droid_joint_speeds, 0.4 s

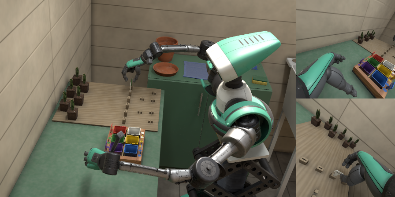R joints 110 97 -90 123 67 -65 42, 486 -410 970, 9 -2 -100, 97 -21 10, 26, tips 15 26 125, 24 67 125, 6 68 126, -10 40 66, -22 39 59. L joints 81 46 -50 55 115 -82 -10, 621 251 983, -34 -61 -72, -87 49 0, 96, tips 15 12 123, 21 -106 124, 4 -106 125, -13 -107 122, -28 -104 102. Torso joints 194. Base. Camera 632 1388 1964, -12 -84 -52, -99 9 7

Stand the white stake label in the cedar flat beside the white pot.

[-0.01, 0.00, -0.01, 0.01, -0.02, 0.02, 0.02, 0.75, 0.000, 0.008, 0.000, 0.000, -0.005, 0.000, 0.000, -0.007, 0.000, 0.000, 0.000, 0.000, 0.000, 0.000, 0.000, 0.00, 0.00, 0.00, 0.00, 0.00, 0.00, 0.00, 0.00, 0.000, 0.000, 0.000, 0.000, 0.000, 0.000, 0.000, 0.000, 0.000, 0.000, 0.000, 0.000, 0.000, 0.000, 0.000, 0.000, 0.000, 0.000, 0.000]
